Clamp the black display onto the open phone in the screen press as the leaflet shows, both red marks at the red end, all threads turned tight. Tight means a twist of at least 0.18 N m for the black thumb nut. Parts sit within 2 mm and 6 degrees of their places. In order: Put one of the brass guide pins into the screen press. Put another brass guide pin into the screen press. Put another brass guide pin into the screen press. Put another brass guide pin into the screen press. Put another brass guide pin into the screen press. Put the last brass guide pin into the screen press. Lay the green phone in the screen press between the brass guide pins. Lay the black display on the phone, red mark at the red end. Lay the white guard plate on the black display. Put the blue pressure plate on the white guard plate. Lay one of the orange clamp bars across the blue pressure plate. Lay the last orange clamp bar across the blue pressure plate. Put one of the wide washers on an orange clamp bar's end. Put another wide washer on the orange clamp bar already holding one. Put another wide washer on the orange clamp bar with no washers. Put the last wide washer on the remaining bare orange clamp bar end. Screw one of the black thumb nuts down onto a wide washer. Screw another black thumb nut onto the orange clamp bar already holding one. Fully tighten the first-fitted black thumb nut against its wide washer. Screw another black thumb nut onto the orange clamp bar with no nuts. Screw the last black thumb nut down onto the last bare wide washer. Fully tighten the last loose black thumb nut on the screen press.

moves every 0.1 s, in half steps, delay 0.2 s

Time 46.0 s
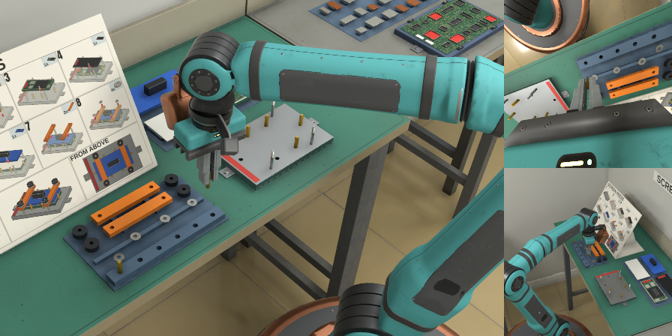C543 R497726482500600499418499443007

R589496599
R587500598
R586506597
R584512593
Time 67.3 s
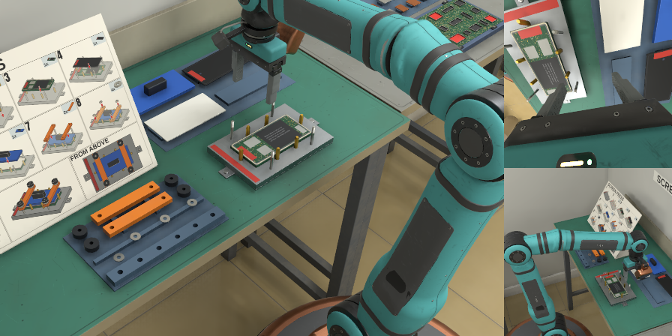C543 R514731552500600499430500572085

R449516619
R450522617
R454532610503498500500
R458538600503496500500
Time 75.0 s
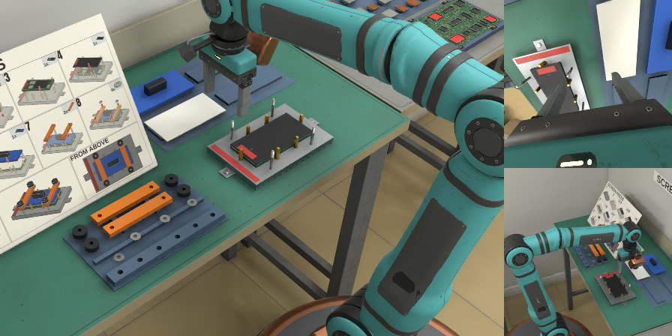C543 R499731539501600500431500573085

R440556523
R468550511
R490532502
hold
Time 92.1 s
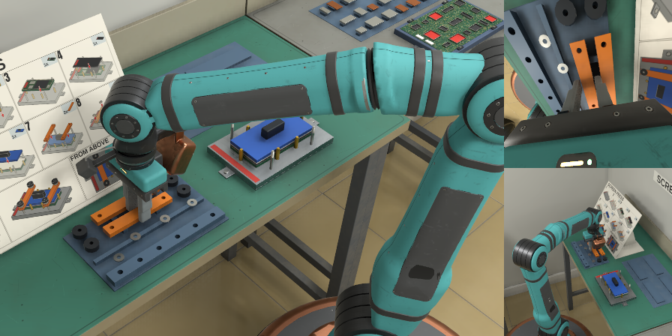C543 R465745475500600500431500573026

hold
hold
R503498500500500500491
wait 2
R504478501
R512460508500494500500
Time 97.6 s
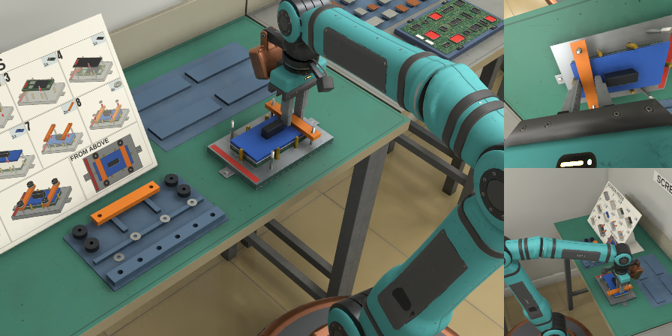C543 R535739538500600500428500431026

R475450479500486500500
R450456460500470500500
R421472441500454500500
R403482426500442500500
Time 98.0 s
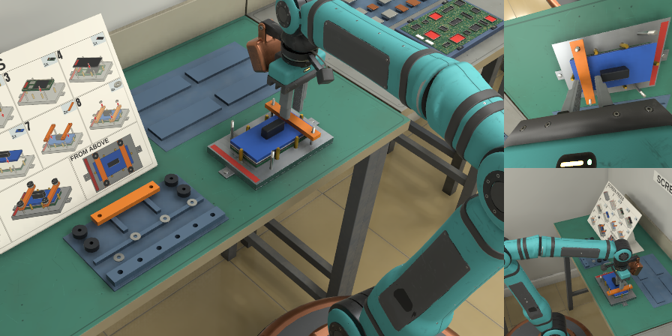C543 R533733536500600500431500428026

R391492417500436500500
R386498414498432501500
R385504414498432501500
R385506413499432503500
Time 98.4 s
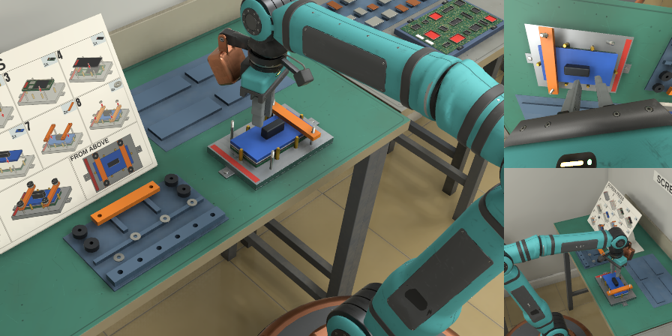C543 R517730524501600501458501409026

R387508412499432502500
R386510412498432502500
R386512413498432502500
R385516414498432500500
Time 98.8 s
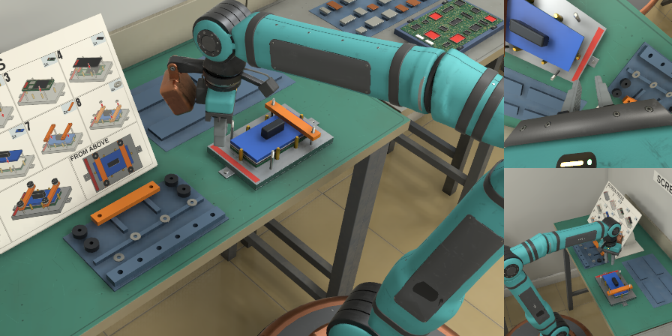C543 R497731510500600501496501400026

R387518413498432500500
R386520414498434502500
R391524416499436502500
R398528423499440502500
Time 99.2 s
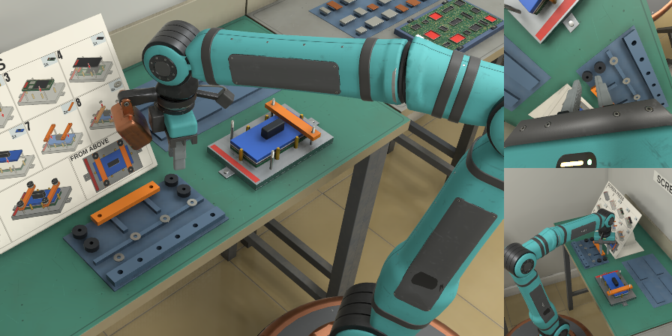C543 R478734496501600501535500406026

R418530437499450502500
R442530454497464501500
R469520475
R486510488499492502500
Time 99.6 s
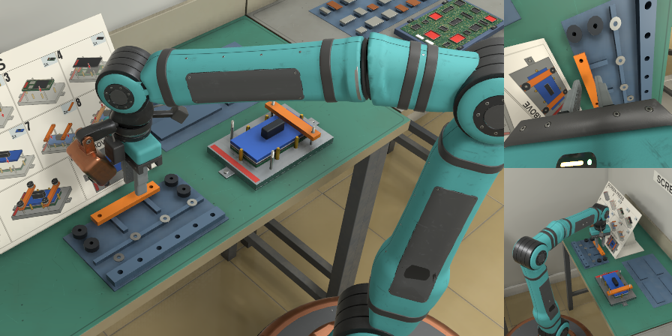C543 R462739484500600501564500423026

hold
hold
hold
hold
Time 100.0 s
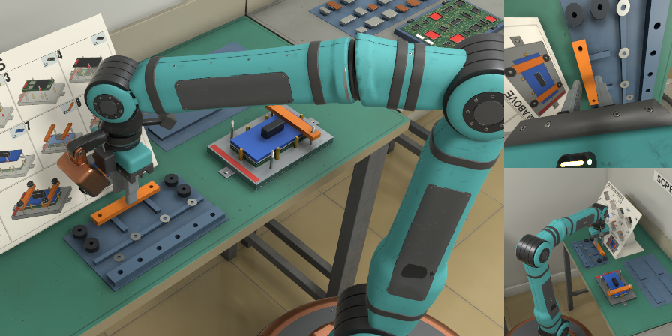C543 R459741482500600500568500427026

hold
R503498500
R504498501
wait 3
R501506499
R501514499
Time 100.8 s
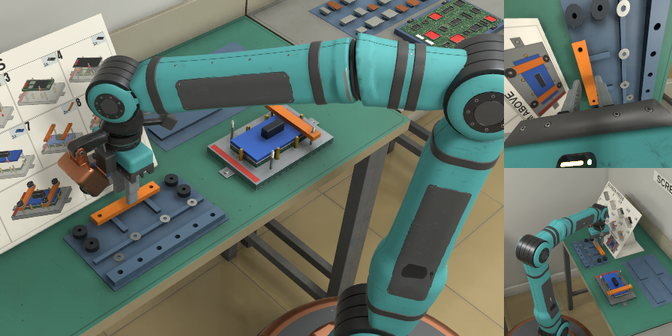C543 R459741482500600500568500427026

R503520500
R501520501
hold
hold
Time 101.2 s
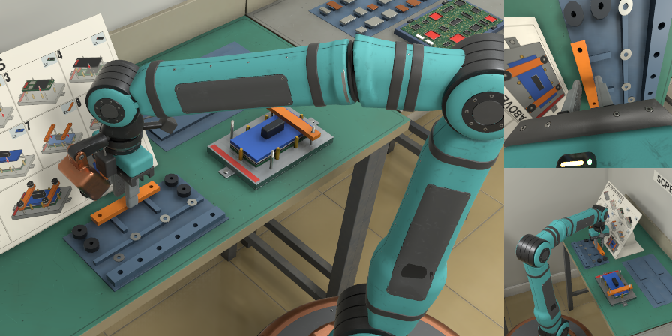C543 R459744482500600500568500427026

hold
R501498499500500500488
hold
hold
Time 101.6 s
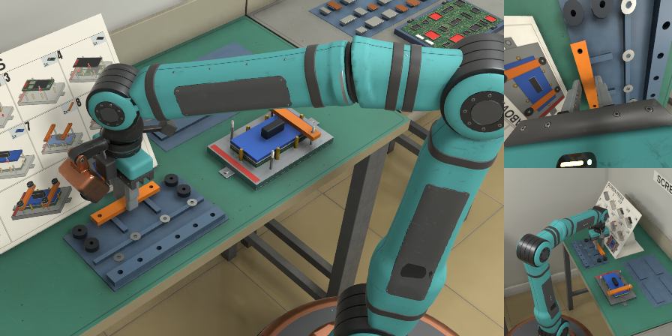C543 R459745482500600500568500427026

R503498500
R503498500500500500491
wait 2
R506480500
R510460504500506500500
R533444520500524500500
R560438539500546500500
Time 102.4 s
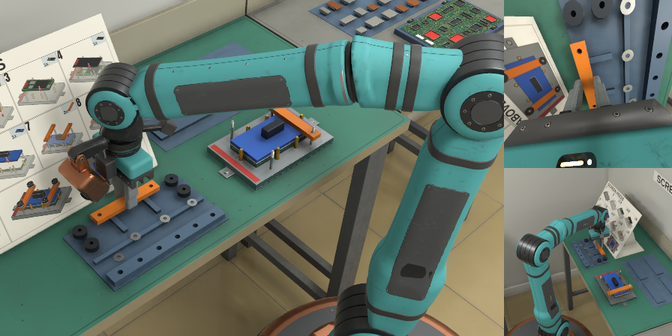C543 R459744482500600500568500427021

R586442553500566500500
R601450562502578501500
R607462567502584501500
R611470571501588498500
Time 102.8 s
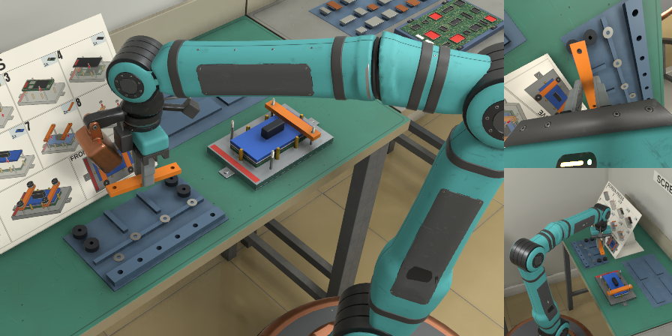C543 R469734488500600499546500411021

R612474573501588498500
R612478573502590498500
R614484571502590500500
R614490571502590500500
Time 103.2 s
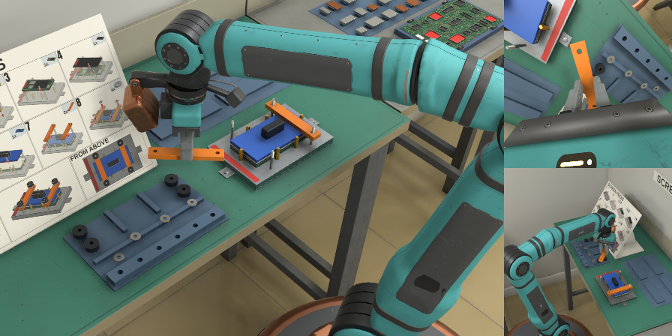C543 R487729501500600499496499400021

R609496570501586498500
R602502566501580497500
R580512552501564497500
R559516535502546499500
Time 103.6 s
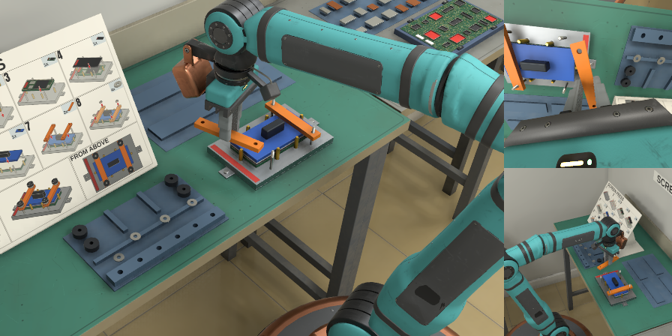C543 R506728513499600499447499415021

R533516520502526499500
hold
hold
hold
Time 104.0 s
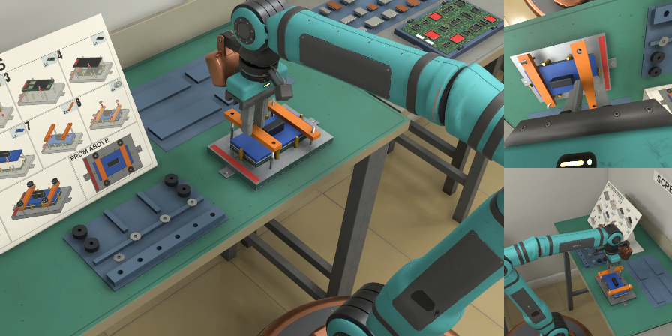C543 R515730519500600500427499432021

hold
hold
hold
R500498497
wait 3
R500502497
R500508497
R500514497
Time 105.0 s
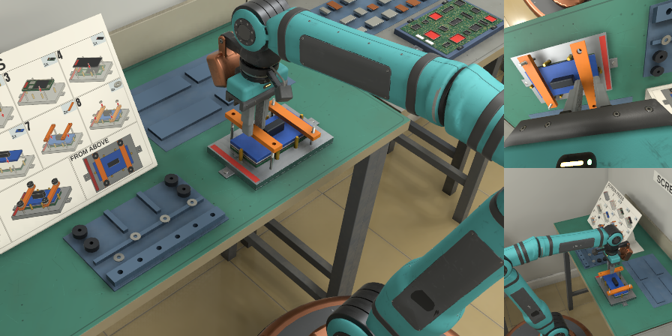C543 R515731519500600500427500432021

R500518497
R501526499
R501530499
R501528499
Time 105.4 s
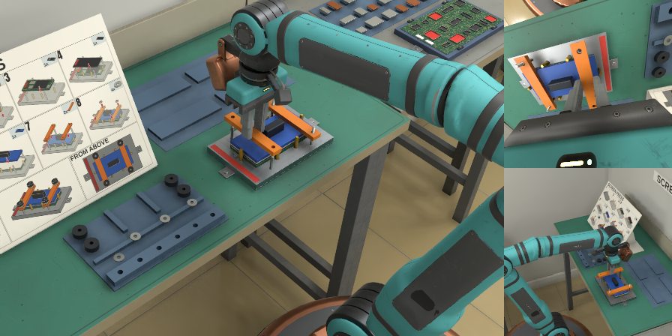C543 R515733518500600500427500432021

R500522500
hold
hold
R501500499
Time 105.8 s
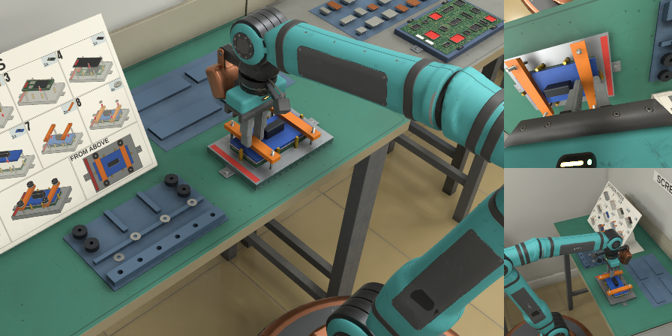C543 R515738518500600500427500432021

hold
hold
R501500499500500500510
R501500499500500500505
hold
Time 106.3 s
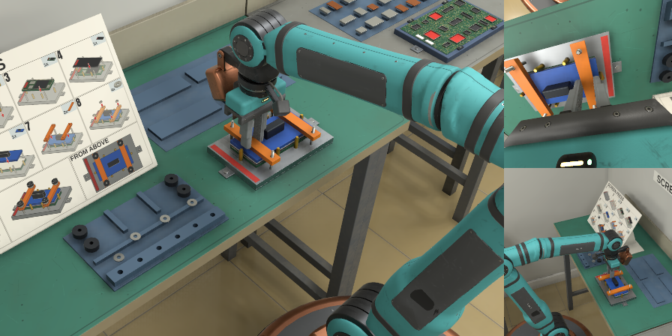C543 R515739519500600500427500432022

hold
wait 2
R500478497
R497458494
R484448477
